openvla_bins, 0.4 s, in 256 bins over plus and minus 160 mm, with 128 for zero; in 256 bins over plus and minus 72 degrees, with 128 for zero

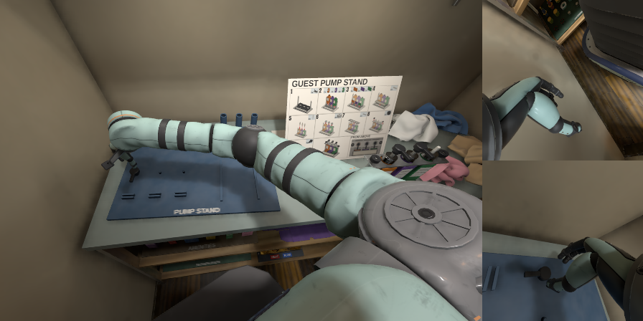R -355 3 606, -5 63 78, -81 -48 34, 42, tips 13 12 104, 20 66 106, 5 67 105. L -314 741 492, 1 95 32, 43 29 -85, 39, tips 13 -4 104, 12 -75 105, 6 -36 62. Base. Head -31 46. Camera 1391, 5 -63 -77

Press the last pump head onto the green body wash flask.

126 145 151 128 128 128 135 128 128 128 128 128 128 128 128 128 128 128 128 128 128 128 124 128 128 128 128 128 128 128 128 128 128 128 128 128 128
